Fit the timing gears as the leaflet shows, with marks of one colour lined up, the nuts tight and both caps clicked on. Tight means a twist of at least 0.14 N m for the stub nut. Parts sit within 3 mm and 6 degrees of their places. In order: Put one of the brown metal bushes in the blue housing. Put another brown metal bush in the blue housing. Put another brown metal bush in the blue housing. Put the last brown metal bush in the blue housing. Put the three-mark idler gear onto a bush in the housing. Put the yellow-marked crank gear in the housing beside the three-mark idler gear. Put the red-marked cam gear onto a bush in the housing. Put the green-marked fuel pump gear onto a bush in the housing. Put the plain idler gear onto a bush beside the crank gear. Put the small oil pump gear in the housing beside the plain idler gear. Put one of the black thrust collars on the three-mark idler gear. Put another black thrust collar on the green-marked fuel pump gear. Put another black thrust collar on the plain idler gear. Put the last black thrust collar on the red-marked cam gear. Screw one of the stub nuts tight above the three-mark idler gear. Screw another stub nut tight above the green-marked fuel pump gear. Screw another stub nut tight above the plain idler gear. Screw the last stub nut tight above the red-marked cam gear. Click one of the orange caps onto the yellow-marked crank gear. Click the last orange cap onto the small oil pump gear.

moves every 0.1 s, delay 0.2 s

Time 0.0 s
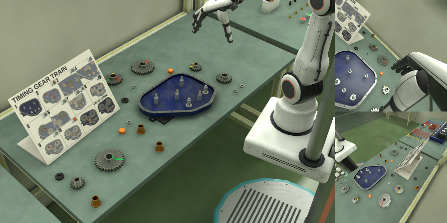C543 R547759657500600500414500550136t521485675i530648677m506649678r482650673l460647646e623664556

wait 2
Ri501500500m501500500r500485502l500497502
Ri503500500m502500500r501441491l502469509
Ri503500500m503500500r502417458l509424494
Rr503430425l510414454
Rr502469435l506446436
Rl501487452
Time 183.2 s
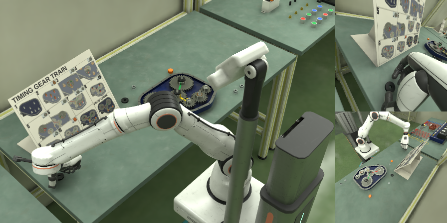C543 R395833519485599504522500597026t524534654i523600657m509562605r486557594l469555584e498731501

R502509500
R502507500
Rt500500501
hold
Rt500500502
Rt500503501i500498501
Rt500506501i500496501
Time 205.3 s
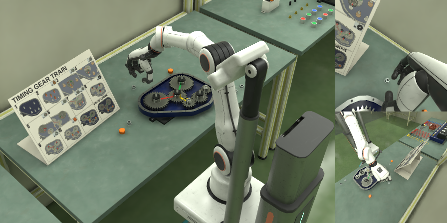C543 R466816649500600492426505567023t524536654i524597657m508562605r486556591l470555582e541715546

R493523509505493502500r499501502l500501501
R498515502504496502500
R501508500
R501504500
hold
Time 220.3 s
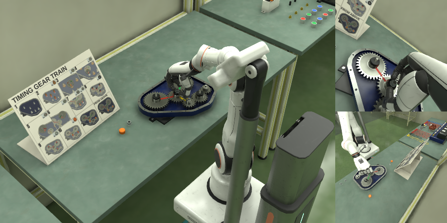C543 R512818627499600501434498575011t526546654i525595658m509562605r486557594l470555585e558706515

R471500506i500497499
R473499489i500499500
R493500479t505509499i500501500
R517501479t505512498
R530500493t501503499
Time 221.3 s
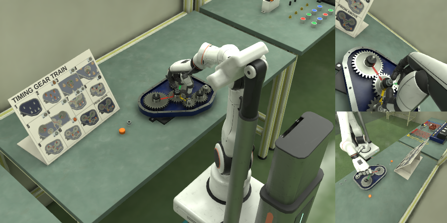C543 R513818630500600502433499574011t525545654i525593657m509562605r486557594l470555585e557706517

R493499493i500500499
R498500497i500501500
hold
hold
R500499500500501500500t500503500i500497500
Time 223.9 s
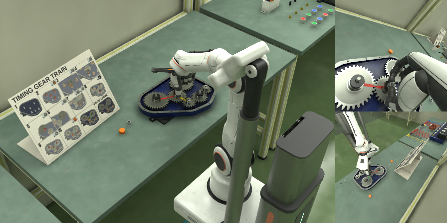C543 R510818630498600501511499599002t520551654i531583657m509564590r486560580l469559572e557706515

R504501497499542499500i501479487
R507502493499536500500t500513494i504480489
R506501491499528500500
R505501491499521500500t498512495
R505503491499515499500t499514494i503482490
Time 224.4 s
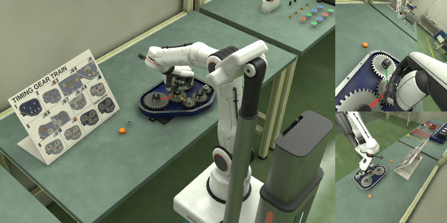C543 R508818632499600502573500568000t529560649i527576654m509564589r486561579l469559572e546709529

hold
R505503490499503500500i503482490
Rt500515493
Ri504482489
R504503490t500515493i504483490m500500501l500500501
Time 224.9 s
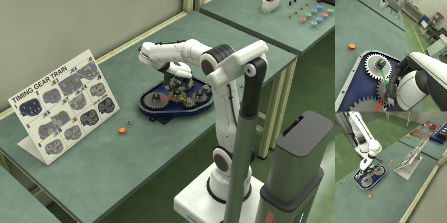C543 R509818632499600502586500551000t528560651i527574655m509564589r486561579l469559572e541711534

R503502494t499506497i502492495m500498504r499499502l500500503
R501502497t497491502i499507499m500498510r500498505l501498505
R501501498t497484503i498515501m500497512r500497512l501498507
R500501499i497515502m500500511r500497511
Rt499490502i498513503l500499503
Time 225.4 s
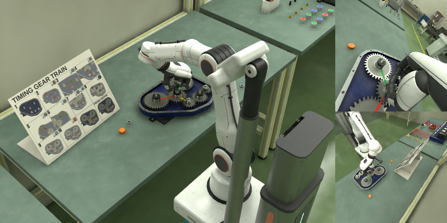C543 R508818632499600501586500550000t526556652i527577654m509561596r486559583l469558576e541711535

Ri500504501m500500503r500500503l500500502
Rt500499500i500500501m500500502l500500502
R501499499i500499500r500500501l501500502
R502499498l501500502
R503499496l501500502
R503499495
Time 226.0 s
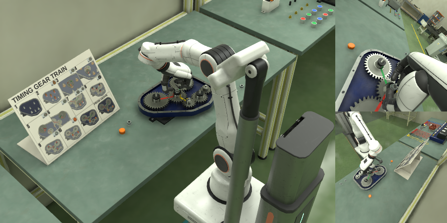C543 R508818632499600501587500550012t524543654i525591657m509561605r486557593l469557582e541711535

R503499496l500499501
R503500496l500499501
R502500496
hold
hold
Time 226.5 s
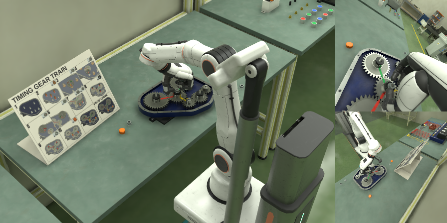C543 R510818630499600501587500550011t524543654i525591657m509561605r486557594l469556584e542710534

R501500500499515500500i500499500
R501500500499529500500t500504500i500495500
R500501500499527499500
R500501499500519499500t500504500i501495500
R500500499500510500500i501495500
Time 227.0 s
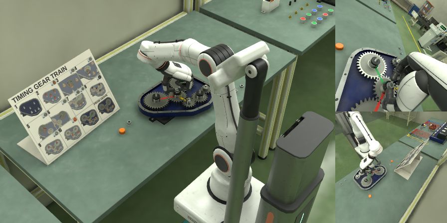C543 R510818629499600501595501530010t524544654i525589657m509561605r486557594l469556584e539713538

R501500499499504500500t500502500i501495500
R501500499499509500500t500503500i500500499
R500500500500517500500t500499500i500499499
R499501500500521500500t501506497i501491496m500501498r500500498l501500499
R500500500500521500500t502514493i503483492m500500495r500500496l501501496
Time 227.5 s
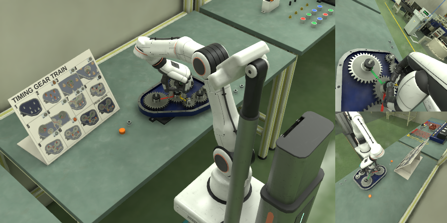C543 R510818629500600500600500507003t524548655i526584657m509561605r486557594l469556584e535716544

R500500500500521500500t503521490i504478488r500500496
R499500500500520500500m500500495r500500496l501501496
R499500500499512501500t504521490i503478488m500500495r500500496l501501497
Rr500501496l501501497
Rt505520490m500500496r500501496l500501497
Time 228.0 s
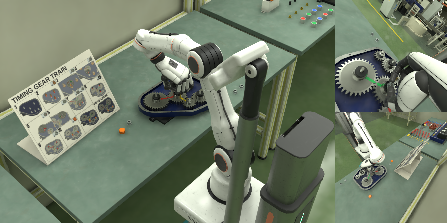C543 R510819629501600501596500471002t523549654i527583657m509561601r486557590l470556581e531721553

Rm500500496r500501496l500501497
Rt505516493i502483491
Rt501505498i500494497m500500501r500500501l500500501
Rt500499500i499500500m500500503r500500503
Rt499498500i499501500
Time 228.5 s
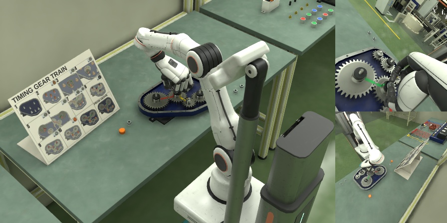C543 R510818629500600500594500465001t522550654i528583657m509562593r486558583l470558575e531722554

Rt500498500i500502500r500500501
Rt500498500i500503500
Rt501494500i500507500m500500502r500500501l501499501
Rt501489502i498513500m500500505r500500503l501498504
Rt501491501i497514500m500500507r500499506l500498505
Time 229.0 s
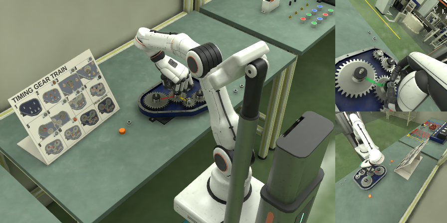C543 R510819630500600500594500465005t522547654i527585657m509562596r486558586l469558577e531722554

Rt501495500i497507499m500500506l500499505
Ri498500499m499500504
Ri500497500r499500502l500500502
Rt501500500m500500501
hold
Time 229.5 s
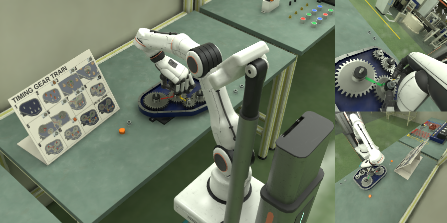C543 R510819630500600500594500465022t523537655i524599656m509562604r486557592l470556583e531722554

R501498499i500499500l501500501
R501492499
R503485501501497500500
R515475509501484500500
R528470518500471500500m500500501
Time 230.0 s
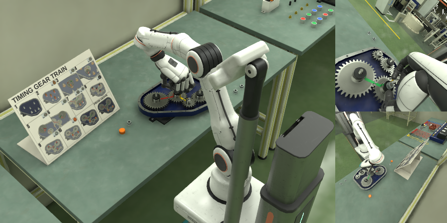C543 R510817630500600500594500466021t524537655i524596656m509562605r486557594l470556585e531721553

R538473524500465500500
R542480528500464499500
R545484530501464499500
R546487530502464500500
R546489529502464500500
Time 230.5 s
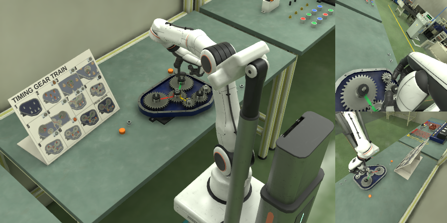C543 R525805640499600499599501515020t524537655i524596656m509561606r486557594l470556585e542713542

R546490528502464500500
R546491527502465500500
R545491524502467500500
R539492519503472500500
R535493516503476500500
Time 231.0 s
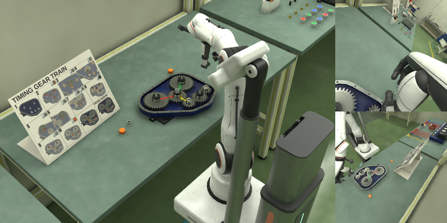C543 R550799657499600498566502575020t524537655i524596656m509561606r486557594l470556585e554708531

R532494512503479500500
R531495508503481500500
R529496504502482501500
R527497500501483501500
R526500495501483500500
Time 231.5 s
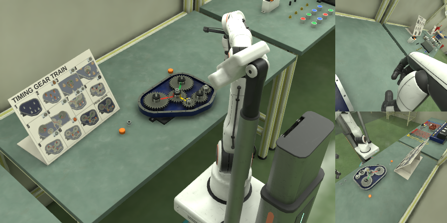C543 R570796665500600500522500598020t524537655i524596656m509561606r486557594l470556585e560708531

R524504489501483501500
R520512487501482501500
R517520489501481501500
R512529491500479500500
R510535493500476500500
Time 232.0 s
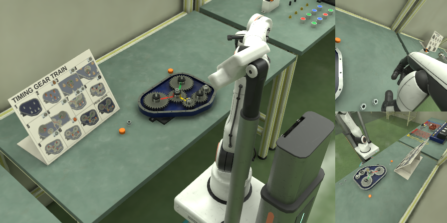C543 R583798662500600500491500600020t524537655i524596656m509561606r486557594l470556585e564708532

R507541495500473501500
R505544497500471501500
R503542498500474501500
R502534499500479500500
R500522499500486500500
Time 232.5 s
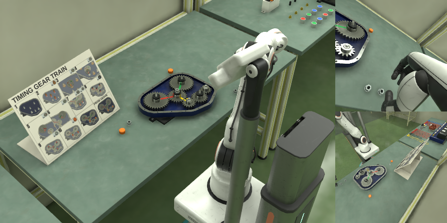C543 R588821658501600501442500581020t524537655i524596656m509561606r486557594l470556585e572714545

R500513498499492500500
R500505499500496500500
hold
hold
hold
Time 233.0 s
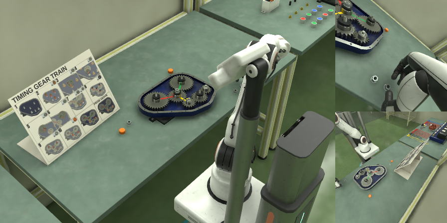C543 R588830658501600501427500568020t524537655i524596656m509561606r486557594l470556585e578719554

hold
R499504498499501500500t500504500i500496500
R499509498t500505500i500495500
R499512499i500495500
R499511499i500495500
R499507499t500501500i500495500
Rt500502500i500495500
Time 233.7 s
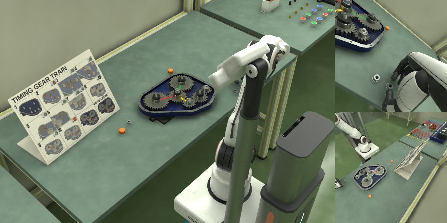C543 R588833658500600500428501569014t524541655i524592657m509561606r486557594l470556585e578720556

Rt500503500i500496501
Rt500504500i500496501
R500500499500500500500t500504500i500495501
Rt500504500i500495500
Rt500504500i500495500
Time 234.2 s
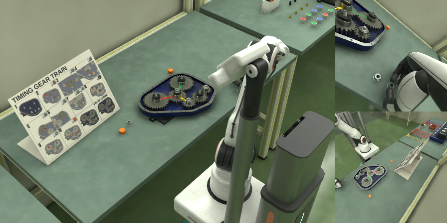C543 R588835658500600500428500569007t524545655i525585656m509561606r486557594l470556585e578720556

R500501498t500501499i500498499m500500499
Rt501504497i501495497m500500496r500501497l500500497
R500498498t501508496i501492496m500499495r500500496l501500496
R499492499500499500500t501509496m500500495r500500496
R494476499500494500500t501510496i502491496m500500495r500500496l501501496
R486463499500487500500t501509497m500500495r500501496
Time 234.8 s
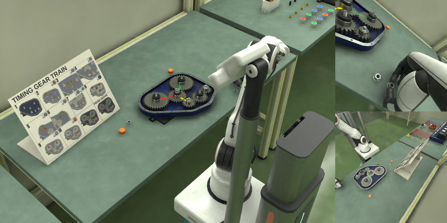C543 R588835658500600500428500569004t524546655i526582657m509561602r486557591l470556582e578720556

R471457498500482500500t501508497i501492496m500500496r500501496l501501497
R457460498500479500500m500500496r500501496l500501497
R447466497499478500500t501510496i501491496m500500496r500501496l500501497
R442473497499478500500m500500496r500501496l500501497
R440480497499478501500i502490495m500501497r500501497l500501497
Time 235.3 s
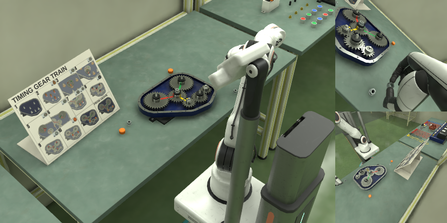C543 R579819658500600501415500552004t524546655i525582657m509561595r486557586l470557578e574718554

R438484497499478501500m500502498r500501497l500501497
R436488496499478501500
R436492496499478501500m500502498r499502499
R437500496499478501500
R441506497499479501500
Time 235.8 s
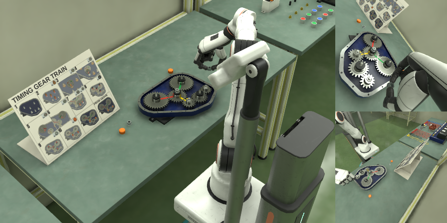C543 R547807656501600501401501513004t524547655i526582657m509563590r486559580l469559573e564719557

R456512497499483501500
R472515498500488502500
R486513498500493502500
R495508499500496501500
R499503499
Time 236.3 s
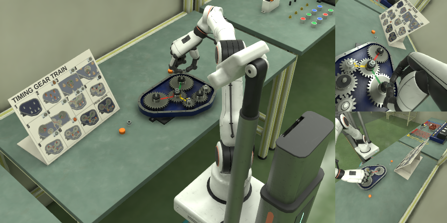C543 R517811655501600500403501474005t524547655i526582657m509564589r485560580l469559572e554725567

Rt501507497i501493496r500501499
Rt501504498i501495497
Rm500500501r500501500
R501499499l500500501
R501500499500500502500t501505498i501495498m500499501
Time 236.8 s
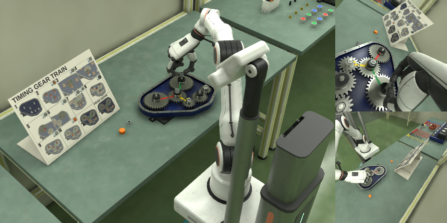C543 R515814655500600500405501470005t524547655i525582657m509564589r486561579l469559572e554727568

R501501498500500503500
R501502498
R500503499
R500505499
R500506499
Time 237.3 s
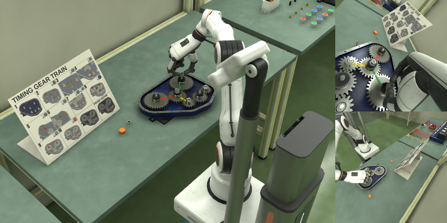C543 R515815654498600500405498470005t525546655i526582657m509564590r486561580l468559573e554727569

R500505499
R500505498500501500500l501500500
R501502498500504500500i501495497
R501500499500510500500i501494497
R502499499500522500500t501506498i501494497r500500499
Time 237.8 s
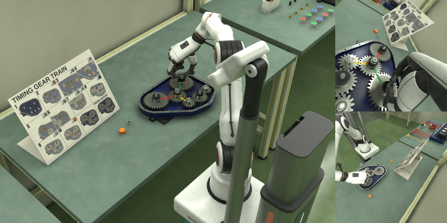C543 R515818654498600500404498471005t525547655i526582657m509563590r486561580l468559573e554727569

R502499499501534500500t501507498i501493497m500501499
R502499499501541500500i501492496
R502499498501539500500t501508497i502491496
R502499498502524500500t501509497
hold
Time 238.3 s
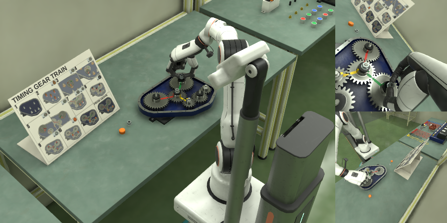C543 R515818655498600500402498518004t524547654i526582657m509564589r486561580l469559573e556718557

hold
R501499499501500500500
hold
Rt502506497i501493496
R500499499500499499500t500502499i500497499
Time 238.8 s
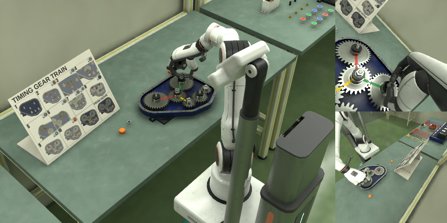C543 R516818655497600501408497539004t524548655i526582657m509564589r486561580l469559573e556715550

R500499499500496499500t500499500i500501500
R500499499500489499500t500499500
R500499499500482499500t500498500i500502500
R500499499499477499500t500497500i500502500
R501499499499477499500t500495500i499506500m500499503r500499502l500499502
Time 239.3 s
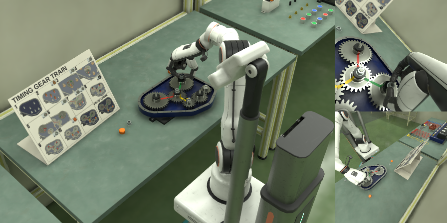C543 R516818655498600501405498531006t524547655i526583657m509564589r486561580l469559573e556716552

R501499494499486499500t500498500i499506499m500499508r500500505l500500504
R502499488i499504499m500499508r500498505l500499505
R508499490i500501500m499500509r500495506l501499504
R513499498i500499500m499499508r500497506l502496505
R512499513m500499507r500498505l501497505
